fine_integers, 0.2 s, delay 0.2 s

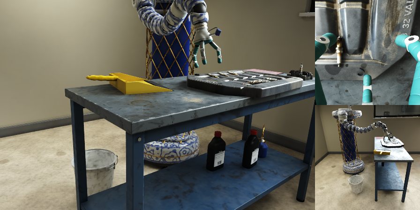R 890 249 906, 21 21 -95, 34 -93 -13, 107, tips 0 -65 147, 52 30 147, -52 30 147. Camera 2146 178 1031, -96 -12 -26, -13 99 3
88980,24859,90603,-28989,-4881,-3652,10672,0,-6463,14680,5159,2999,14687,-5176,2993,14697

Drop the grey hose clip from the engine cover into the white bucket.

85132,21094,89355,-29668,-8651,-1372,7527,0,-5190,14672,3558,2031,14278,-3590,2024,14338
